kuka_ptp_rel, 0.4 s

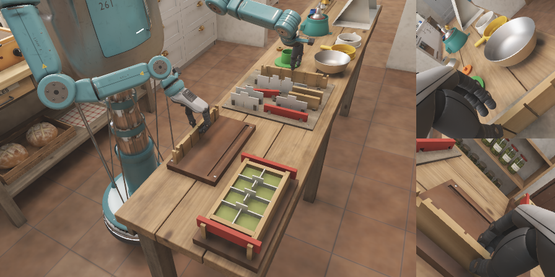R joints 24 13 -61 97 -6 -72 54, 413 -13 861, 3 0 -100, 99 17 2, 10, tips 15 33 125, 24 58 126, 7 58 125. L joints 40 30 -28 57 4 -95 105, 490 484 887, 0 0 -100, 20 -98 0, 23, tips 15 -28 125, 24 -66 126, 7 -65 125. Torso joints 424. Base. Camera 968 -609 1479, -51 58 -63, 78 62 -6

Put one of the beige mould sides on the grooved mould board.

R: GRIP(23.0)
R: SET_thumb({thumb_x -0.2, thumb_y -6.2, thumb_z 0.2})
R: SET_index({index_x 0.1, index_y 7.5, index_z 0.1})
R: SET_middle({middle_x 0.0, middle_y 6.4, middle_z 0.2})
L: PTP_REL {A1 -0.02, A2 0.01, A3 0.01, A4 0.06, A5 0.00, A6 -0.03, A7 0.01}
